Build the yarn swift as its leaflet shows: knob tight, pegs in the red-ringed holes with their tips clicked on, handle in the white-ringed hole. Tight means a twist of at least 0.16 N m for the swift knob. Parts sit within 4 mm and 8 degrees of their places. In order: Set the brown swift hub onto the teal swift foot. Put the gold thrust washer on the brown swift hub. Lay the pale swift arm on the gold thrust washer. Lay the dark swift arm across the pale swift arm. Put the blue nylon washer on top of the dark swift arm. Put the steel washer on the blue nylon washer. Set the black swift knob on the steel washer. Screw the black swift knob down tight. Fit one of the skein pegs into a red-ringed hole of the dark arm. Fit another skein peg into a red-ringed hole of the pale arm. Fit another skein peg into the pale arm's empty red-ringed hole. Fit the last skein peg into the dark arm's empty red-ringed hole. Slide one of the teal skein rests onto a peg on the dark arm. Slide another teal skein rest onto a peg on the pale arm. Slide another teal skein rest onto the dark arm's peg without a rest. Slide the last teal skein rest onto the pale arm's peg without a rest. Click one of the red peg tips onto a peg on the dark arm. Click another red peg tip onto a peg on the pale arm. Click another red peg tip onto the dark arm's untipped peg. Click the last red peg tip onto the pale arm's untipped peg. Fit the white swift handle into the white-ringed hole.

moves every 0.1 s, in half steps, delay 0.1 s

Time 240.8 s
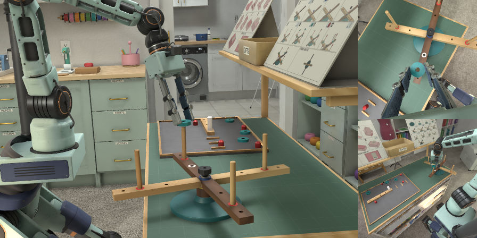C512 R502565541528593475433500425039e400472543

R500518500
R500520500
R500518500
R501514502
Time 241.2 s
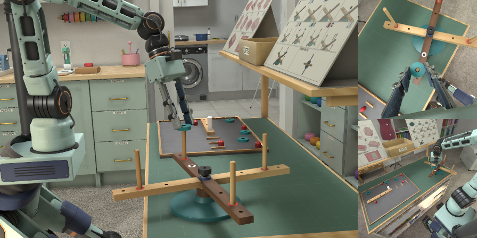C512 R501568541528593475433500426039e401472544

R500508500
hold
hold
hold
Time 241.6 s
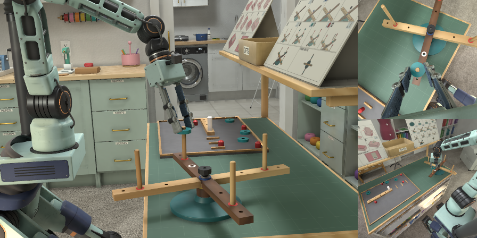C512 R501570541528593475433500426039e402472545

R500524500
R500548500
R500556500
R499550498
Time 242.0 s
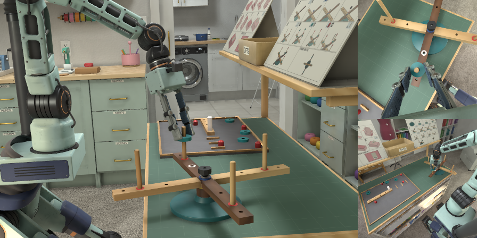C512 R502577541528593475433500426039e404471546

R499546498
R502542499
R500536500
R500528500
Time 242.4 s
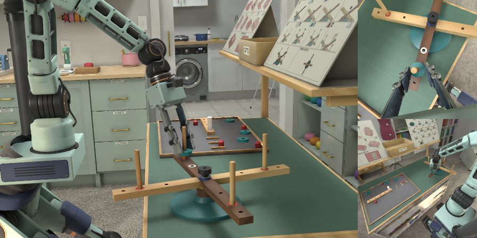C512 R501588541528593475433500426039e411472547

R500516500
hold
hold
R500500500500500500516
hold
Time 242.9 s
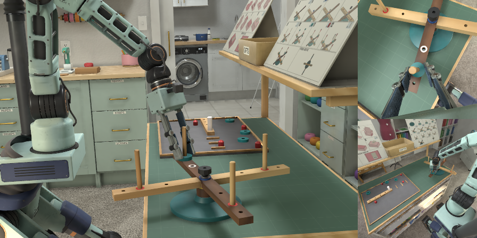C512 R501590541528593475433500426039e412472546

hold
hold
R500496500
R500476500
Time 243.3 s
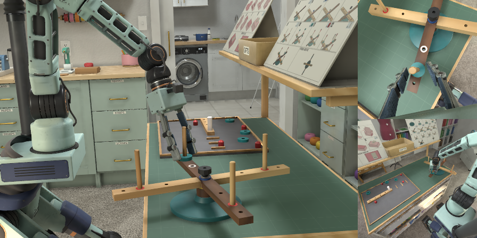C512 R501590541528593475433500426055e412472546

R499452503
R495428507499500498500
R493410513499498498500
R488404524497496499500e441504476
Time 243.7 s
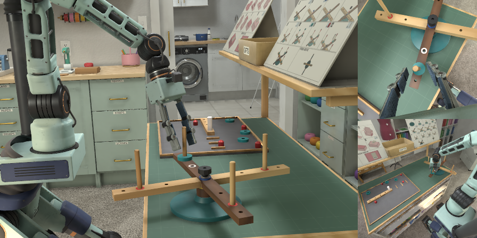C512 R501578542529592475433500425055e403470549

R486404539496494497500
R484414560495488494500
R485438580493486490500
R492466598492484488500
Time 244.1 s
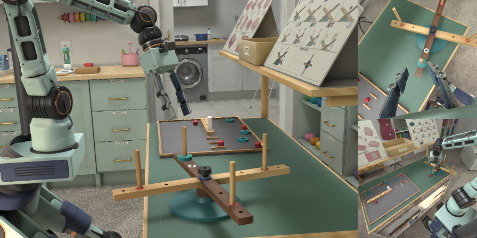C512 R498560550533591474438500422055e394472543

R502490609493482490500
R516508611494480492500e530486536
R528518607495480491500
R537524603495482491500
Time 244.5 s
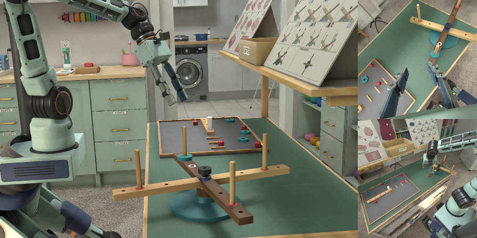C512 R499557575545586474450500413055e397470551

R543526602496482493500
R549528601499482494500
R552530597498482492500
R551530595498482492500
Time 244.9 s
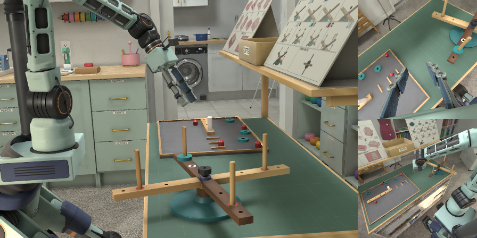C512 R507562594551583477460499408055e404467568

R552530597501482493500
R554532596501482493500
R553532594499484494503
R551530595499484494500e529528593
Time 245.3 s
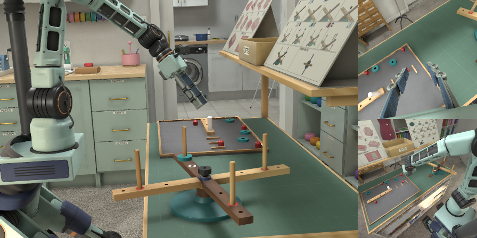C512 R517569615558580482471499404055e411469591

R551530595501482493500e528532585
R549530596501482493500
R547530597501482493500
R543530602500482491500
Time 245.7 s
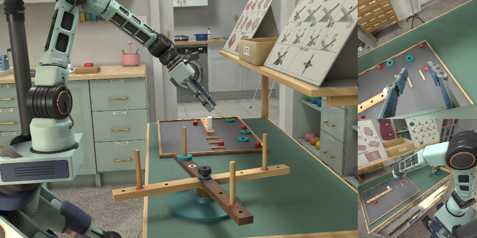C512 R529577638563577489484499401058e419478614

R539528603500482491500
R538528604501480493500
R536526601503480492500
R533528604503482492500
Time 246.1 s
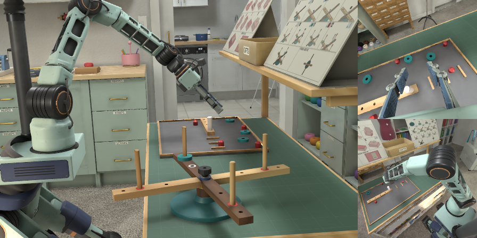C512 R537584661568573498498499400058e426487626

R530528608503482492500
R530528603501480493500
R530528603501480493500e525558545
R530530603503482492500
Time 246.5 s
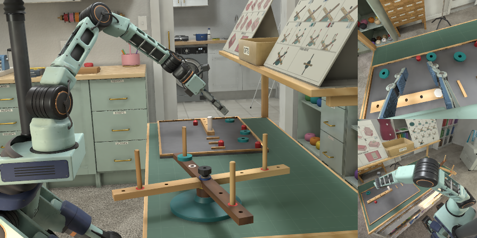C512 R543591684571570508511499401058e432499636

R528532607503482492500
R531532605504480494500
R531532601504480494500
R528528582504484494500
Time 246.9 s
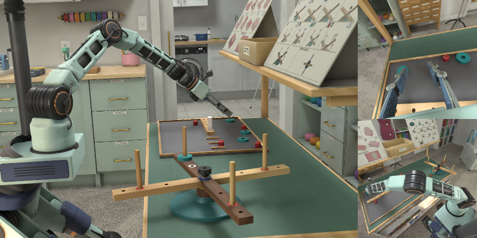C512 R548597704572567516522500403058e437510642

R520520562502488495500
R515508533
hold
hold
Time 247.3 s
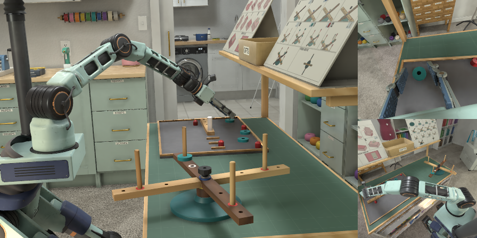C512 R552603718572565523531500405058e444522645

hold
R500498500
hold
R501498502
